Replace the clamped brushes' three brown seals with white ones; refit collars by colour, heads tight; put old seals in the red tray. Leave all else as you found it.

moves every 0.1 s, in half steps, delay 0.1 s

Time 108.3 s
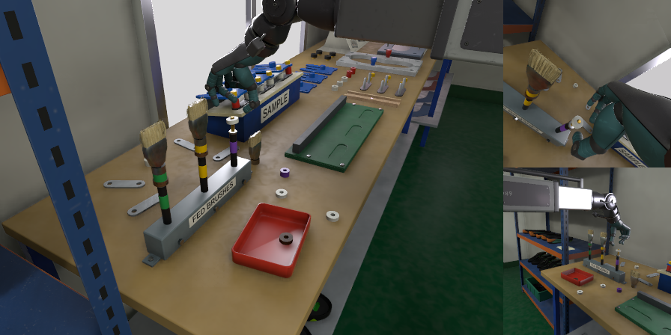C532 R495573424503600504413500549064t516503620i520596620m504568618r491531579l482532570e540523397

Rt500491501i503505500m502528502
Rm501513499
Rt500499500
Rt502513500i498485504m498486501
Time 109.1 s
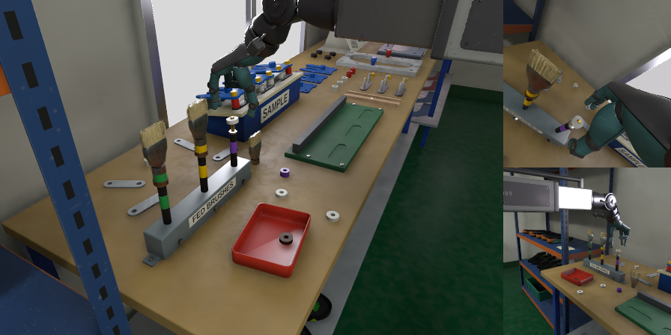C532 R495573424503600504413500549058t518514625i522586623m503587625r491531579l482532570e540523397

Ri500489501m501487501
Rt501509497i499487499m501486499
Rt501504499i499486499m501485498
Rt500501500i499488498m501485497
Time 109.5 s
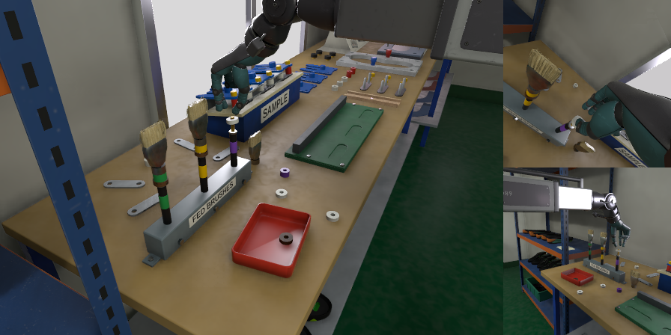C532 R495573424503600504413500549020t521538622i523573624m503573626r491531579l482532570e540523397

Ri499491499m501488498
Ri499492499
Rm500497499
hold
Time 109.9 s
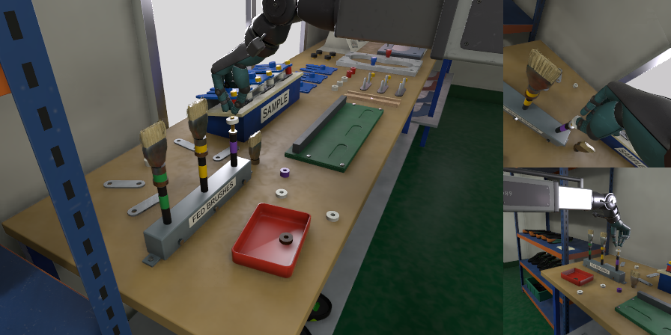C532 R495573424503600504413500549003t521539622i521558622m504557623r491531579l482532570e540523397

R501508502
R501518502
R502518504
R499510503
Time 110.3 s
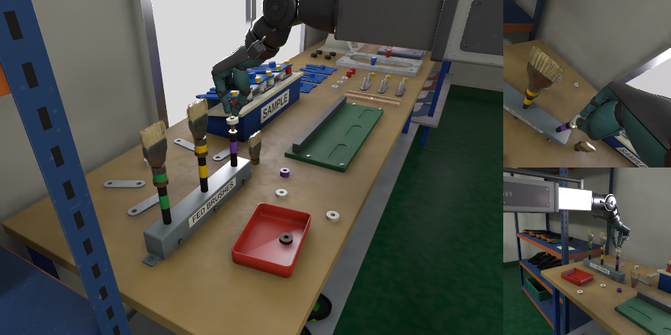C532 R495575424503600504413500549002t521539622i521556621m504556623r491531579l482532570e540524398

hold
hold
R501500502
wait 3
R501498502
hold
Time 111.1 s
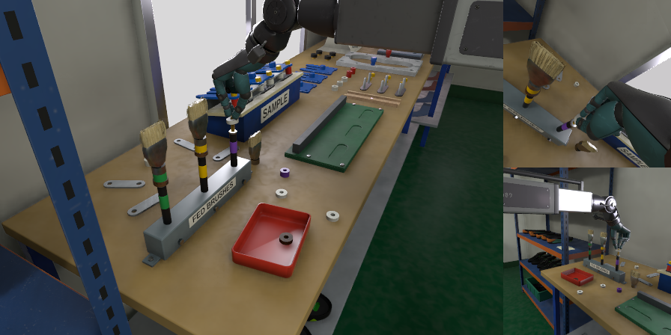C532 R495576425503600504413500549002t521539622i521556621m504556623r491531579l482532570e541525398

hold
hold
R499508503
R499514503
R498518501
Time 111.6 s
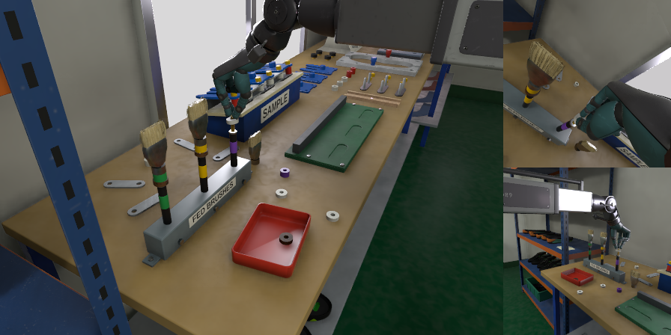C532 R496576425503600504413500549002t521539622i521556621m504556623r491531579l482532570e541525398

R500516500t499500500
R500520500t498500500m500501501
R501520502t497500500m499502502
R499518503t496499500i500498499
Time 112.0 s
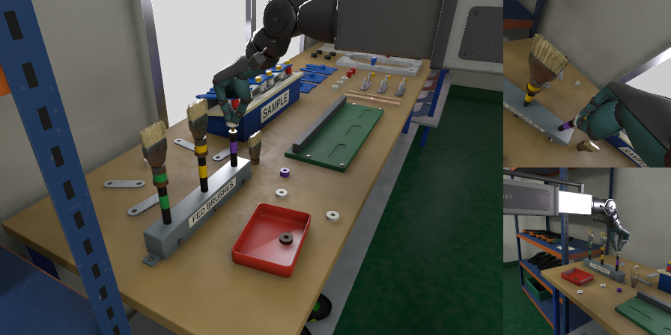C532 R495579425503600504413500549002t520540622i521558622m504556622r491531579l482532570e541528398

R499516503t496499500i500497499m499503502
Rt496500500i500496499m500503502
R501506502i499493498m501503501
hold
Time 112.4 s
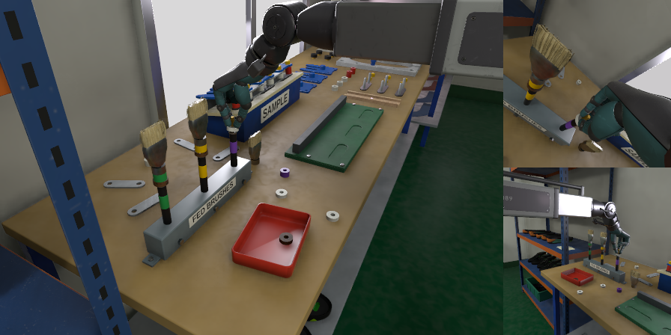C532 R495582425503600504413500549003t515539622i521557621m503557624r491531579l482532570e540530398

hold
R501508502t500501500i500501500m500498498
R502512504t501502500i501499500m500496497
R504516503t501503499i501498499m499495496
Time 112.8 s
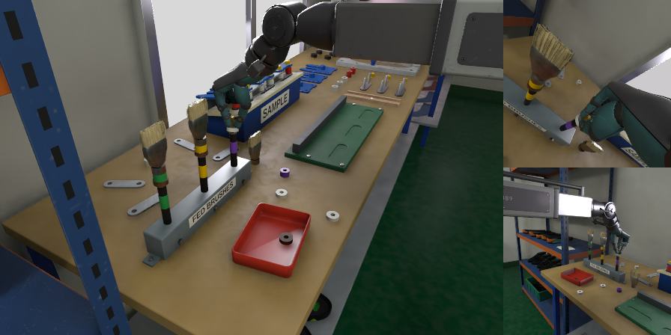C532 R495582425502600504413500549002t514539622i521556621m504557623r491531579l482532570e540531398

R501516502t501503499i500493498
R499518503i499491497m500499500
R499520503m500502502
hold
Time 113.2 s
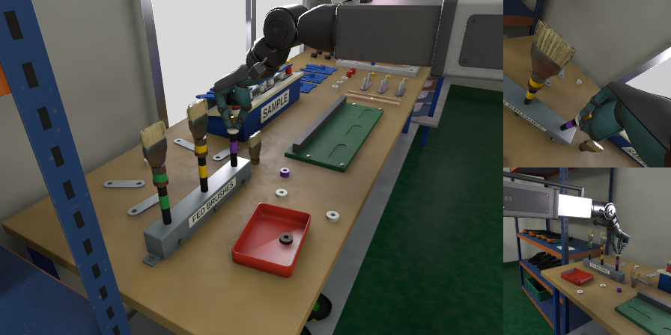C532 R495583425502600505413500549000t514540622i522556621m503553620r491531579l482532570e540531398

hold
R501508502t501500500i500501500
R501498502t500501500i500501500m500501500
R501486502t500499500
R501474502m500501500
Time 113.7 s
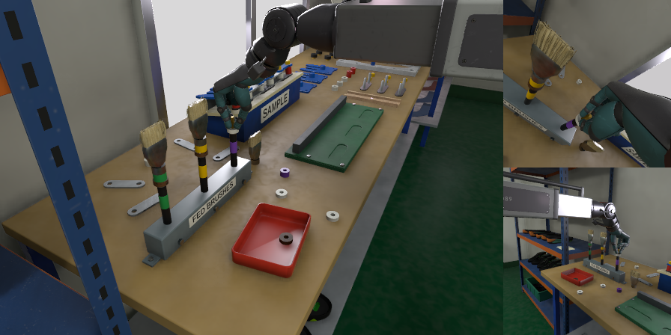C532 R495583425503600504413500549000t514540622i522557621m504554621r491531579l482532570e540531398

R501470502t500498500i500501500m500501500
R500472504t500498500m500502500
R504480516t500494500i500505500m499505500
R512494530t501489500i501511501m501511501
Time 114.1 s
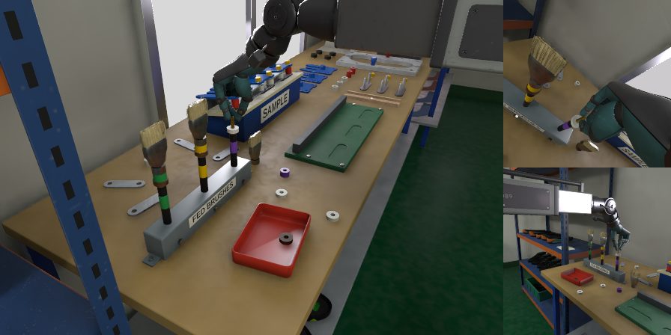C532 R496577425503600504413500549004t514538622i522558621m504556621r491531579l482532570e541525399

R526522547498500501500t501487500i501514501m502513501
R541548558i501511501m502510501
R563562548496500502500i501505501m502506501
R583562530
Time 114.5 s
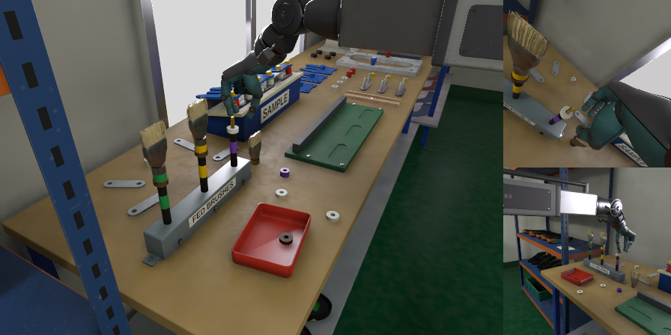C532 R501581433502600504413500549029t515526622i523572623m505568622r491531579l482532570e545529405

R594560510498500501500i501499500
R595560498498502501500i500498500
R577570494498502501500
R554580495498500501500
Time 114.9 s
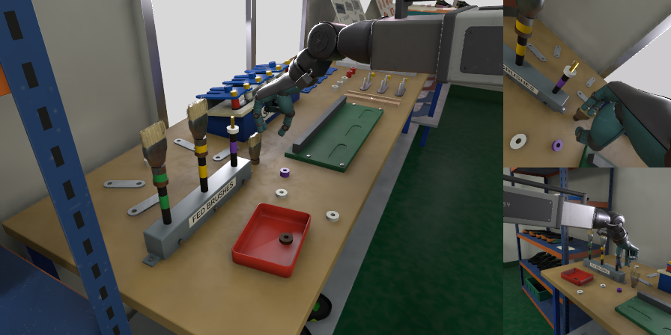C532 R519594436501600502413500549032t515524622i524572623m506571623r491531579l482532570e562540407

R527580499
R510570501497500499500
R501554502
R498538501
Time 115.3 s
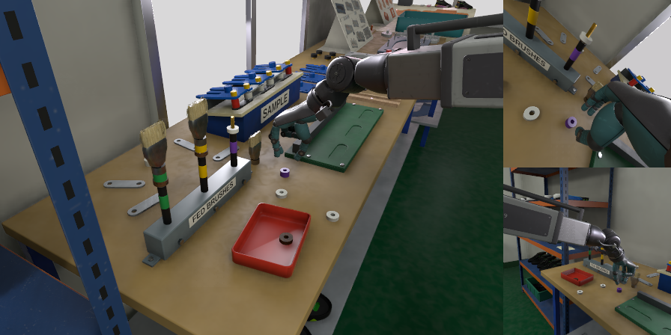C532 R526611436500600500413500549032t515524622i523571623m506571623r491531579l482532570e568555407

R498520501
R498506501
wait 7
R498502501
hold
hold
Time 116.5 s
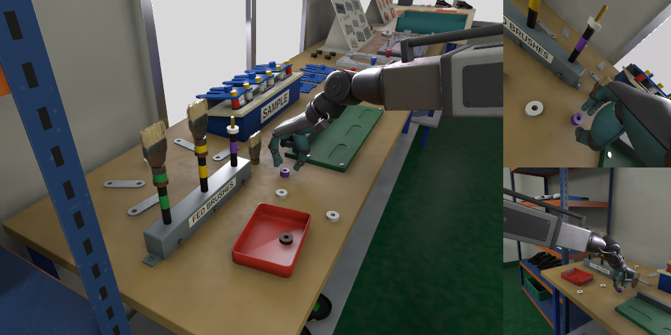C532 R526615436500600500413500549032t515524622i523571623m506571623r491531579l482532570e568557407

hold
R497506495
R495514491
R496518493
R496516497
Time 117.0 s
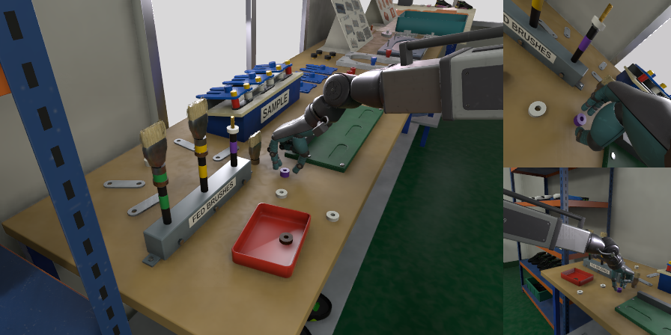C532 R526616434500600500413500549032t515524622i523571623m506571623r491531579l482532570e568558407

R497512499
R498508501
R500504500
hold
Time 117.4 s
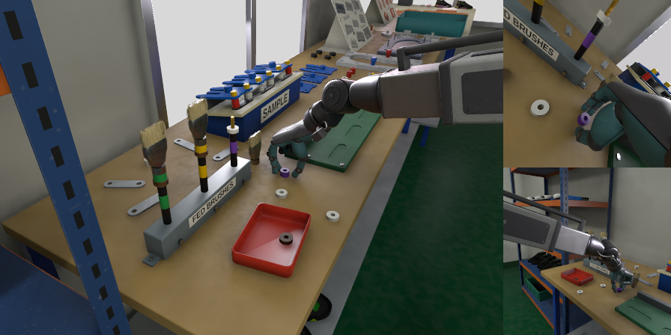C532 R525619434500600500413500549032t515524622i523571623m506571623r491531579l482532570e567560406

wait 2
Rt500503500i500495500m500497500
Rt500504500i500493500m500495500
Rt500504500i500493500m500495500
Rt500504500i500495499m500495500
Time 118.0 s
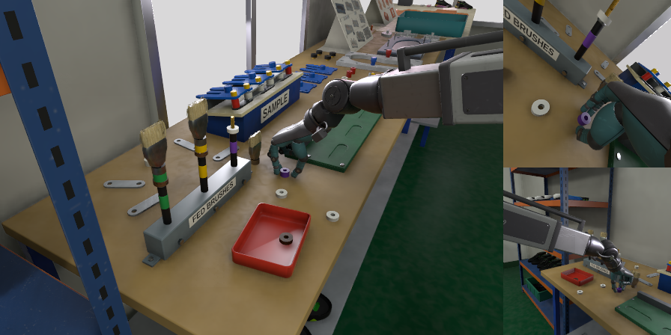C532 R525619434500600500413500549025t515527622i524566623m506567623r491531579l482532570e567560406

Rt500503500m500496500
Rt500503500i500499500
Rt501500500i500501500m500499500
Rt501504499i500499500m500498499r500499498l500500499
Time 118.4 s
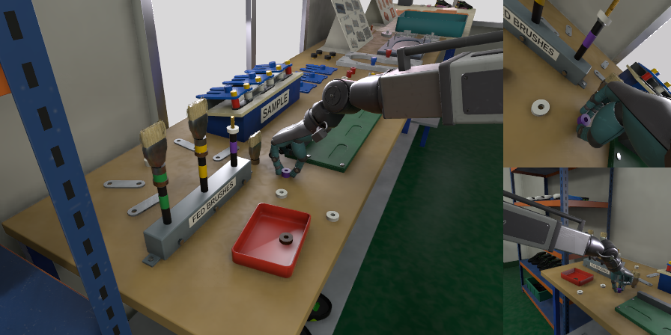C532 R525619434500600500413500549018t515530622i524563623m506564623r491531579l482532570e567560406

Rt501509497i499496499m500495498r500499496l501499496
Rt500505499i500498500m500497499
Rt499504499i500498500m500497499r500499496l501499496
Rt499505499i500497500m500496499r500499496l501499496
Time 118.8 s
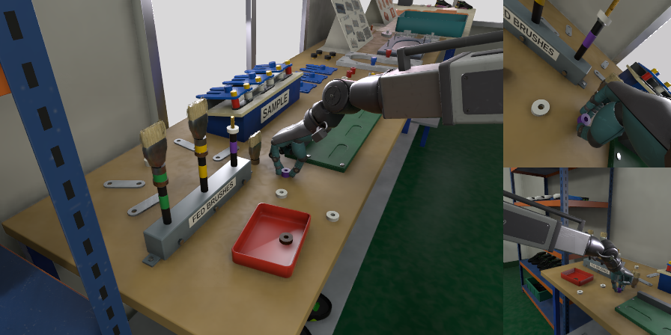C532 R525619434500600500413500549016t516531621i523562623m506563623r492531575l483531567e567560406

Rt500506498r500499496
Rt500507498m500495498r500499496l501500496
Rt501509498i499496499m500494498r500499496l501500497
R498490501r500499496l501500497
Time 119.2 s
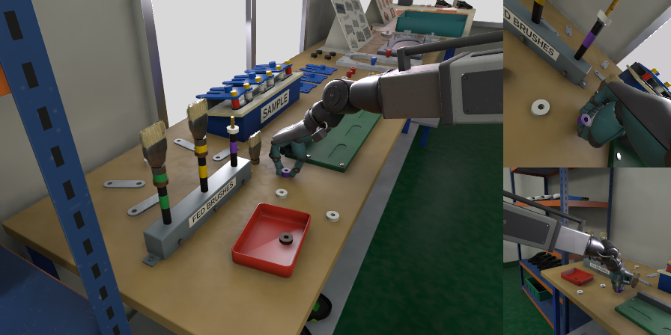C532 R525619434500600500413500549016t515531621i524561623m507563623r492529571l483531562e567560406

R498472501r500499496l501500497
R493450495
R481430486t501508497i500497499r500500496l500500498
R470416478
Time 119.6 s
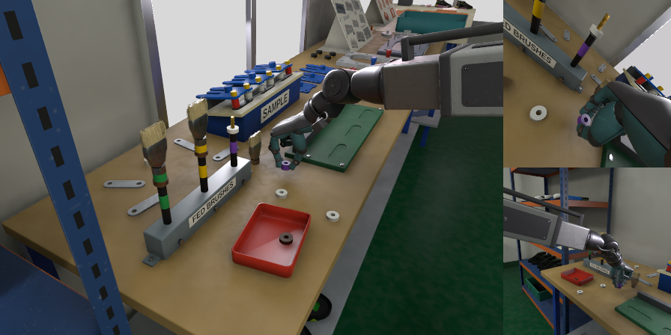C532 R525611433500600500413500549015t515531622i523561622m507562623r492528567l484531558e567555406

R461408471
R458404468t501510497m499494498r500501498
R454404466t501511497i499496500m499493498r500501497
R450406468i499495499m499493497
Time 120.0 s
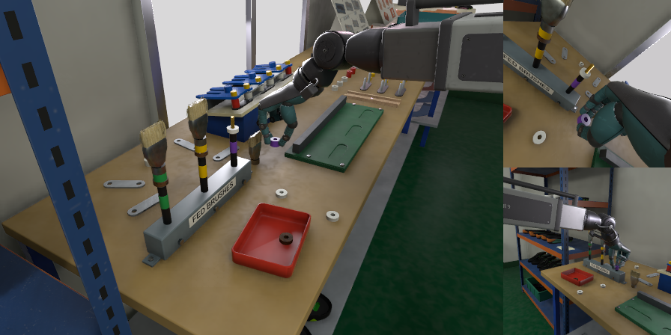C532 R517592427500600500413500549015t515531621i524561622m506562623r492529565l483531557e562540400

R448408472m500492497
R444418481
R442434491i499496499m500493497
R442460507
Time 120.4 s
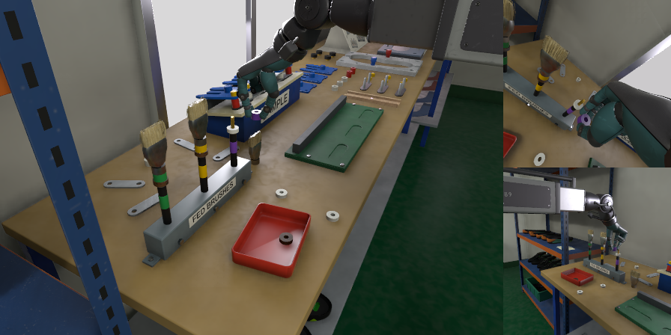C532 R506573422501600500413500549015t515531622i524560622m506562623r492529564l483531557e553524396

R444488519t500507498i500499500m500495498
R456508524l501500501
R476520515r499500499l501500502
R492520507t500506498m500495498
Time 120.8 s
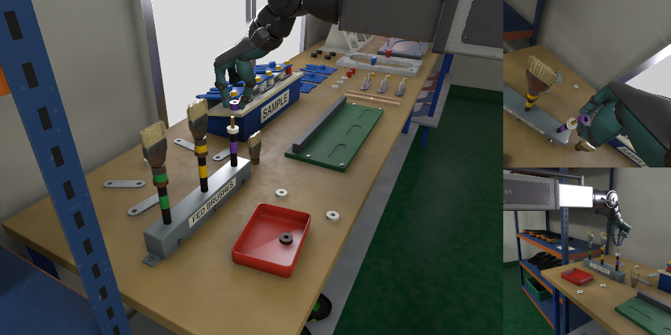C532 R495572425501600500413500549015t515531622i524561623m507562623r492529564l483531557e541522400

Rt500505499m500496499r499500501l500500503
R501504502t499504499i499499500m500497499r500501502l500500504
Rr500501503l501500505
Rt500503499i499500500r500500503l501501505
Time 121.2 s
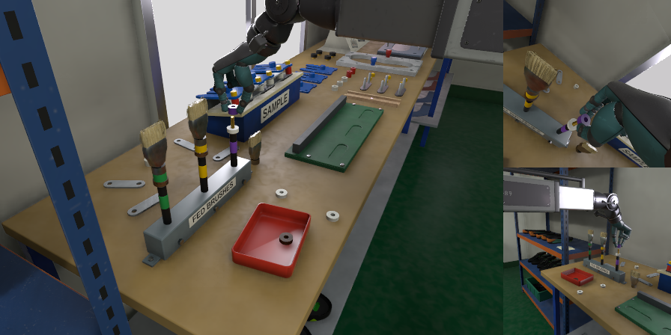C532 R495573425500600500413500549016t515531622i524561623m507563623r492529567l483531559e541523400

Rr500500503l501501504
Rr500500502l500501504
hold
Rt501505499
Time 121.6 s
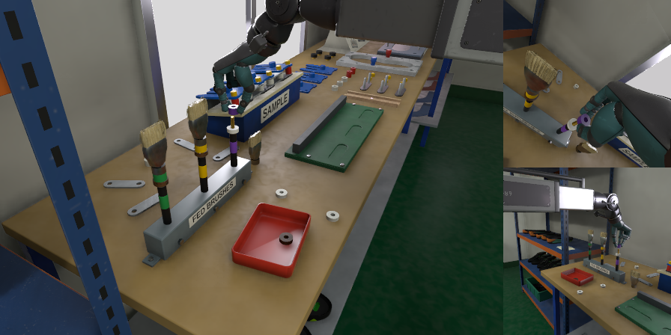C532 R495573425500600500413500549017t515530622i523561623m507563623r492530572l483531564e541523400

Rt501506499i500499500m499496499r500500498l501500500
Rt500507498r500500497l501500499
R498502501t500506498l501500498
R498506501t500505499r500500497
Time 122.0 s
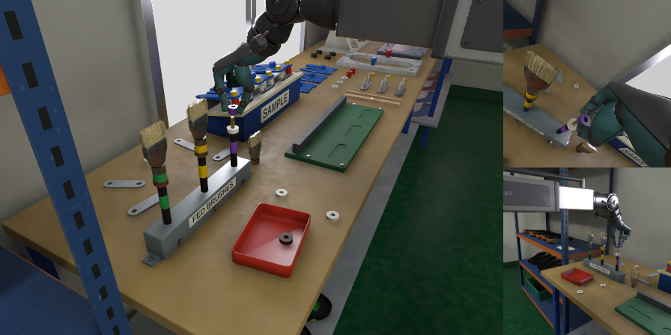C532 R495573425500600500413500549016t515531622i523562623m506563623r492530571l483531563e541523400

R496510502t500503499r499500499l501500501
R496512502m500497499
R496510502t500503499r499500501l500500503
R499510503t500503499i501500500r500500502l500500503
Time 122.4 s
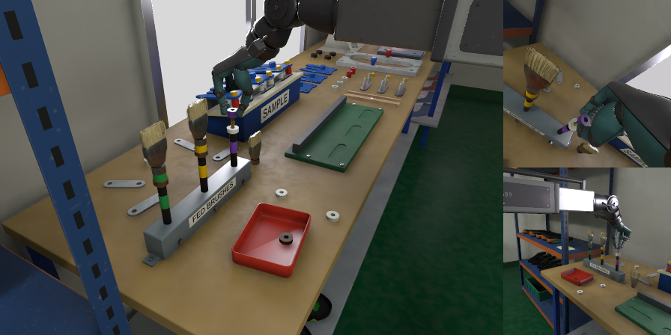C532 R495576425500600500413500549016t515530622i523562623m506562623r492530571l483531563e541525400

R499510503
R499508503
R500506500i499499500
Rt500504499
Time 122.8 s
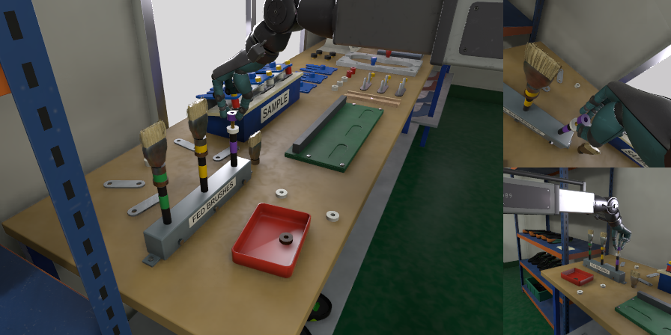C532 R494577425500600500413500549017t515530622i524562623m506562623r492530573l482531565e541526400

Rr500500499
Rt500505499i500498500r500500498
R499500503l501500500
Rm500496499r500500497l501500499
Rt500504499i500499500m500497499r500500498
